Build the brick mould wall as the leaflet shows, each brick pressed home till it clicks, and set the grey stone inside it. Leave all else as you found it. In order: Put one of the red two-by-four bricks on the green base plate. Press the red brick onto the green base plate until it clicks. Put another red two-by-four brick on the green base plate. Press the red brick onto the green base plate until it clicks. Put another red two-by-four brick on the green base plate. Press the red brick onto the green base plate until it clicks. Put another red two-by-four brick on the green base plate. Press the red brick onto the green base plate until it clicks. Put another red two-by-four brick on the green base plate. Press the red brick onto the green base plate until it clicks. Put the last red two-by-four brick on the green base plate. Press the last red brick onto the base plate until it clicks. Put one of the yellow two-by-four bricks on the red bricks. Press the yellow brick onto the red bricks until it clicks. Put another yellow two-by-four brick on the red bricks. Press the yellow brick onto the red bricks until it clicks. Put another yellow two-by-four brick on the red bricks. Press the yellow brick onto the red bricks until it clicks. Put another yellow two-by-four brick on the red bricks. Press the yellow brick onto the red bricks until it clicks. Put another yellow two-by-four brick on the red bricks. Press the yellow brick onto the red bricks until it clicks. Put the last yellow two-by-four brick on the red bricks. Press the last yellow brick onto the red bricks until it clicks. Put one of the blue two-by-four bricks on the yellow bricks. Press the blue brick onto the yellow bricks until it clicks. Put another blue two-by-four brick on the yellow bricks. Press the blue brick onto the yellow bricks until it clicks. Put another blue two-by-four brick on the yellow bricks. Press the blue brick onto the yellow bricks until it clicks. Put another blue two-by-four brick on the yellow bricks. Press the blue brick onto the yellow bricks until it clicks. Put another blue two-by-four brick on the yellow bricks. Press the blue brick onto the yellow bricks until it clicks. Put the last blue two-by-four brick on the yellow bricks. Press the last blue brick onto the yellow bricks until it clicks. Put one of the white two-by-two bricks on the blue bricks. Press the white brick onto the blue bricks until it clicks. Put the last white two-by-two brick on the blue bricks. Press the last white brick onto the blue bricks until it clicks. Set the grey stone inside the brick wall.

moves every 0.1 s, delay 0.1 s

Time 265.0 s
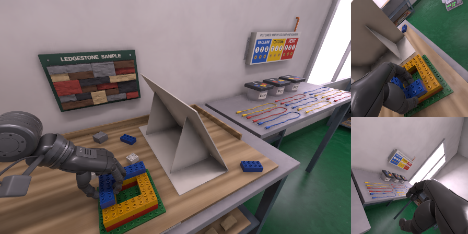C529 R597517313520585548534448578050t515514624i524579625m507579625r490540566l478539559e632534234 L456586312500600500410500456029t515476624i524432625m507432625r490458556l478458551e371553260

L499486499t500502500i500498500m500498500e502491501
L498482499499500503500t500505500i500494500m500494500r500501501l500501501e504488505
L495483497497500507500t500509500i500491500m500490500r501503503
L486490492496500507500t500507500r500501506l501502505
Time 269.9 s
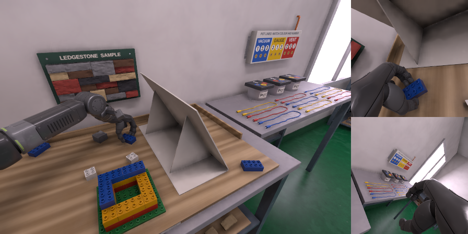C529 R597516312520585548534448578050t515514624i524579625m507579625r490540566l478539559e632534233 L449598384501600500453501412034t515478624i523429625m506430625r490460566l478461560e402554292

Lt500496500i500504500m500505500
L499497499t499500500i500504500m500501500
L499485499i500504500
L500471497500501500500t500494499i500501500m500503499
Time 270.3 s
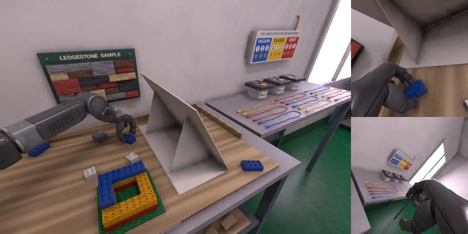C529 R597516312520585548534448578050t515514624i524579625m507579625r490540566l478539559e632534233 L448597383500600500453501412030t515477625i523433625m507433626r490460566l478461560e402554292

L506462486500503500500t502487497i500502499m500506498r500499498l500500498e497481496
L513463472500506500500t502481495i499505498m499508497r500500497l501500497e488481489
L518472459500510500500t502483496i499507498m499509497r500500497e481487485
L521483451500513500500r500500497l501499497e479494484
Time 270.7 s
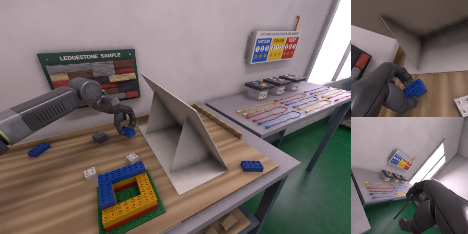C529 R597517312520585548534448578050t515514624i524579625m507579625r490540566l478539559e632534233 L452584377500600501448501415027t516475624i523432625m506433626r490460564l479461557e400548291

L523491448500515500500r500500497
L523493449500516500500t501485496r500500497l500500498
L523495449499516500500r500500497l500500498
L524494449499517500500
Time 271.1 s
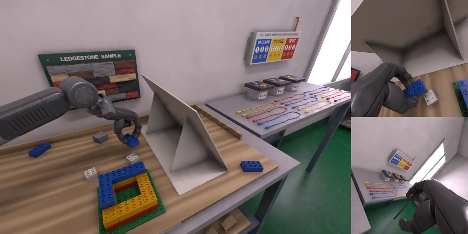C529 R597517313520585548534448578050t515514624i524579625m507579625r490540566l478539559e632534234 L461580357500600501431501427027t516475624i523433625m506433625r490460560l479460555e392547285

L524493448499517500500r500499497l500499498e491496491
L524494448499517500500
L524494447500515500500
L523496450500513500500t500485496r500499499l500499498
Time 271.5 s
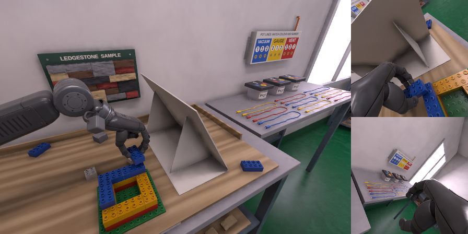C529 R597517313520585548534448578050t515514624i524579625m507579625r490540566l478539559e632534234 L471578336500600501417500445027t516475624i523433625m506433625r490459557l478459552e388546280

L519501459499511499500
L513506472499507499500
L506505485499504500500r499499499
hold
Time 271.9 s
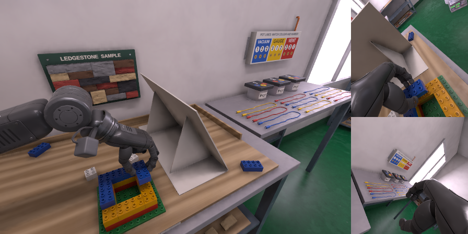C529 R597517313520585548534448578050t515514624i524579625m507579625r490540566l478539559e632534234 L478579322500600501410501456027t515475624i523433625m506433625r490458557l478458551e386546279

hold
hold
L499508501500501497500
L499515502499502494500e493510495
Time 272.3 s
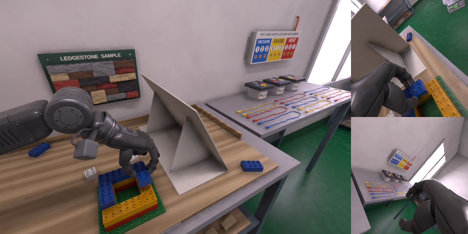C529 R597517313520585548534448578050t515514624i524579625m507579625r490540566l478539559e632534234 L478579321500600500410500457027t515475624i523433625m506433625r490458556l478458551e386547279

L499516502499502495500
L499509502
L499505501
L499503500
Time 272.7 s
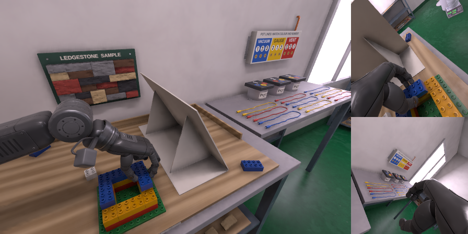C529 R597516313520585548534448578050t515514624i524579625m507579625r490540566l478539559e632534234 L478585322505600499409504459027t515475624i523433625m506433625r490458556l478458551e385550278

hold
hold
L499501500
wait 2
L498499499500500499500
L498498499501500497500
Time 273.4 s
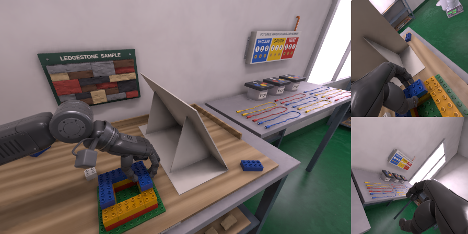C529 R597517313520585548534448578050t515514624i524579625m507579625r490540566l478539559e632534234 L478585322505600499409505459027t515475624i523433625m506433625r490458556l478458551e385550279

hold
L498500499
hold
L499501498
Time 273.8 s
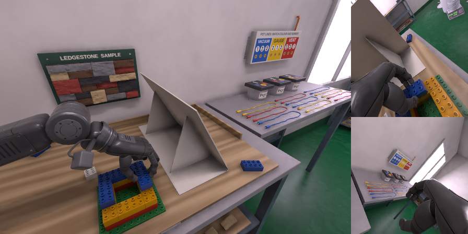C529 R597517313520585548534448578050t515514624i524579625m507579625r490540566l478539559e632534234 L478585322508600500409507459027t515475624i523433625m506433625r490458556l478458551e384551277

hold
L500501499
hold
hold
L499499499
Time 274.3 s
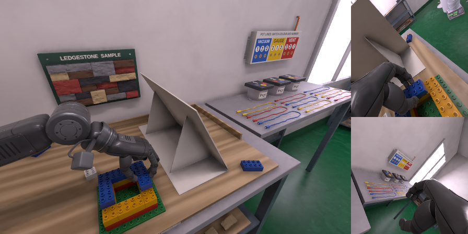C529 R597517313520585548534448578050t515514624i524579625m507579625r490540566l478539559e632534234 L478585322508600500409507459027t515475624i523433625m506433625r490458556l478458551e384551277

L499498499500499499500
L498499499
hold
hold
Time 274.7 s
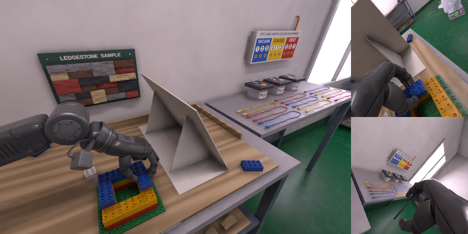C529 R597517313520585548534448578050t515514624i524579625m507579625r490540566l478539559e632534234 L477585322509600500410508458027t515475624i523433625m506433625r490458556l478458551e383551277

L500499498
hold
L501499499
L501500499
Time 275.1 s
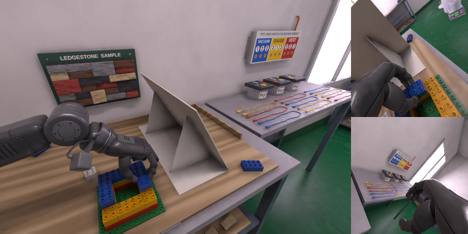C529 R597517313520585548534448578050t515514624i524579625m507579625r490540566l478539559e632534234 L477585322509600500410508458027t515475624i523433625m506433626r490458556l478458551e383551277

L500501499
hold
hold
L499500500t500492498i500504499m500505498
